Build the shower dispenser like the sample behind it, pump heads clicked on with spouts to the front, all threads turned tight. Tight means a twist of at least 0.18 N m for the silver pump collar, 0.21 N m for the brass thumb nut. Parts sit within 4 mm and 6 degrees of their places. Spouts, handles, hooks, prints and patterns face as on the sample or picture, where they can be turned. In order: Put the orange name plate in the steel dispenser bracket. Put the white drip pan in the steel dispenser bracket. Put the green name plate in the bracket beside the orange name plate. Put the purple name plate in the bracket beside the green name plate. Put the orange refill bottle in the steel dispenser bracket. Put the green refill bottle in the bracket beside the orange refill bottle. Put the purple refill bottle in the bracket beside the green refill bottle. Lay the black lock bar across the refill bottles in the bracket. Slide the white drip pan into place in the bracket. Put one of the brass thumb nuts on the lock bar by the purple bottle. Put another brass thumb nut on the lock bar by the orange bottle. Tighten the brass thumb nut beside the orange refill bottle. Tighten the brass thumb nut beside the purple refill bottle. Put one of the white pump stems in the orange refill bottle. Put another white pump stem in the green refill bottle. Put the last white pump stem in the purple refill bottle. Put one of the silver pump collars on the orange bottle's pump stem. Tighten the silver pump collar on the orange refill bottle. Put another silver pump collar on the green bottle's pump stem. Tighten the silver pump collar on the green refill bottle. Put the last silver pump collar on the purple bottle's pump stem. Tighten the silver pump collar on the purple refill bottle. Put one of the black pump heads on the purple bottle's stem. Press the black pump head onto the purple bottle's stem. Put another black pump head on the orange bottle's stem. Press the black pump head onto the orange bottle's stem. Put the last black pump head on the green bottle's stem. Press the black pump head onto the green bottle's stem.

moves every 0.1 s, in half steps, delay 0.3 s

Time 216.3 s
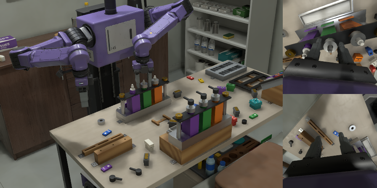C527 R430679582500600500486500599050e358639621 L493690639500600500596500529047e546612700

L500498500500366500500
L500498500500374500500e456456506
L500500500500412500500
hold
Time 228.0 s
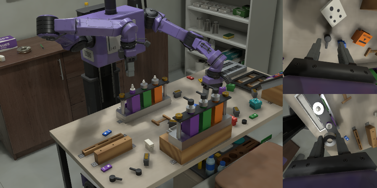C527 R478668628499600500534500406035e397602611 L572713635485598491415482450048e564664722

hold
R502504498
R500522498
R500542498
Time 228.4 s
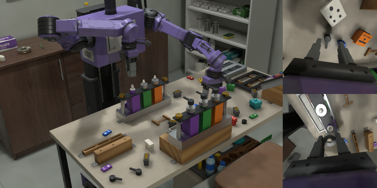C527 R479669629500600500539500408035e398603610 L572713635485598491415482450048e564664722

R500560500e511530482
R500568500e513532482
R500566500
R500558502500500500500
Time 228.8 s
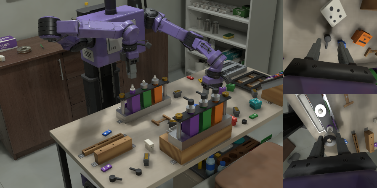C527 R479672629500600500539500408035e399604610 L572713635485598491415482450048e564664722

R500540502
R498526502
R498514500
R498508500
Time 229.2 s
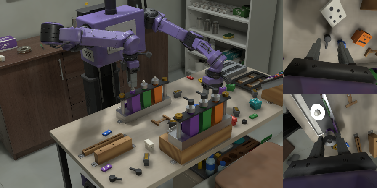C527 R480684629500600500539500408035e401609607 L572714634485598491415482450048e564664722

R500508500
R500508500
hold
hold
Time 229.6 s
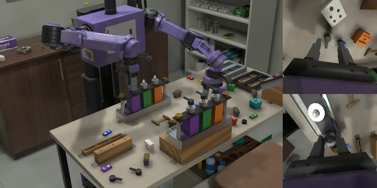C527 R479687629500600500539500408035e402610606 L572713635485598491415482450048e564664722

hold
R500500500
R500498500
R500496500
R500498500
R500502500
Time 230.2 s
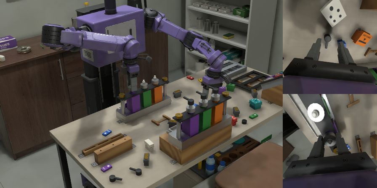C527 R479688629500600500539499408035e402610606 L572713635485598491415482450048e564664722

R500506500
hold
hold
hold
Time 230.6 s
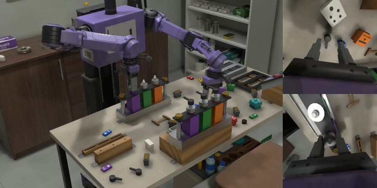C527 R479688629500600500539500408035e402610606 L572713635485598491415482450048e564664722

R500502500
R500504500500506500500
R500504500500544500500
R500502500500586500500
R500502500500618500500e508468514
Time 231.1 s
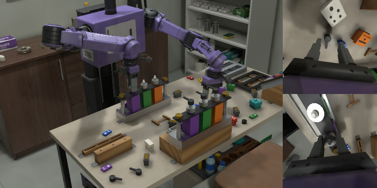C527 R479688629500600500539500408035e402610606 L572713635485598491415482450048e564664722

R500502500500626500500
R500502500500628500500
R500502500500630500500
R500502500500630500500e514458525
